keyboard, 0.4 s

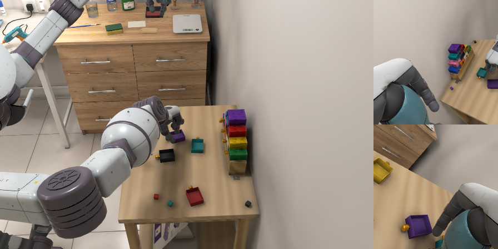R -53 956 951, 21 98 -2, 38 -6 92, 11, tips 21 36 153, 23 80 155, 9 54 93. L -118 626 1297, 0 100 0, -83 0 55, 11, tips 21 -35 153, 23 -80 154, 9 -54 92. Base. Camera 1834, 0 69 72, 100 1 0

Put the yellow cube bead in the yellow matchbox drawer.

R> a77 f16 w25 i2 e11 j9 L> x1
